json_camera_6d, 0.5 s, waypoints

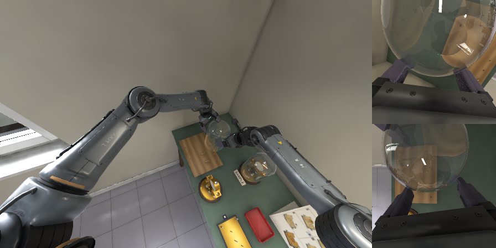R 233 93 743, -26 18 95, 85 -42 31, 94. L 162 9 813, 36 55 75, -81 59 -5, 94. Base. Camera 879, 0 -59 -81
{"right": {"position": [0.233, 0.093, 0.743], "rotation": [-0.457, -0.888, 0.040, 0.851, -0.424, 0.309], "gripper": 0.094}, "left": {"position": [0.162, 0.009, 0.813], "rotation": [0.468, 0.590, -0.658, -0.807, 0.589, -0.046], "gripper": 0.094}, "base": [0.000, 0.000, 0.000]}

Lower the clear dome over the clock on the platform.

{"right": {"position": [0.230, 0.089, 0.744], "rotation": [-0.448, -0.893, 0.037, 0.856, -0.417, 0.305], "gripper": 0.094}, "left": {"position": [0.166, 0.012, 0.810], "rotation": [0.456, 0.590, -0.666, -0.811, 0.583, -0.039], "gripper": 0.094}, "base": [-0.006, -0.001, 0.005]}
